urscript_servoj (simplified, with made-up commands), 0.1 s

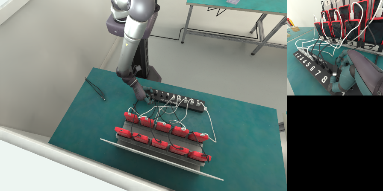R joints -39 70 -24 110 -43 -72 83, 447 290 34, -25 72 -65, 94 33 0, 29, tips 16 17 107, 16 77 107, 6 44 74, -10 40 66, -20 39 58. Torso joints 744. Base. Camera 796 372 754, -42 -18 -89, -28 96 -6
servoj([-0.6732, 1.2206, -0.4244, 1.9182, -0.7547, -1.2585, 1.4543])
rq_move(179)
set_thumb([0.016, 0.017, 0.107])
set_index([0.016, 0.077, 0.107])
set_middle([0.006, 0.044, 0.074])
set_ring([-0.010, 0.040, 0.066])
set_little([-0.020, 0.039, 0.058])
set_torso([0.744])
set_base([0.000, 0.000, 0.0000])

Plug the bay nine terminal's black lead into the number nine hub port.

servoj([-0.6678, 1.2347, -0.4156, 1.9116, -0.7508, -1.2638, 1.4536])
rq_move(198)
set_thumb([0.017, 0.022, 0.107])
set_index([0.017, 0.072, 0.107])
set_middle([0.007, 0.044, 0.074])
set_little([-0.021, 0.039, 0.060])
set_base([0.000, 0.000, 0.0005])
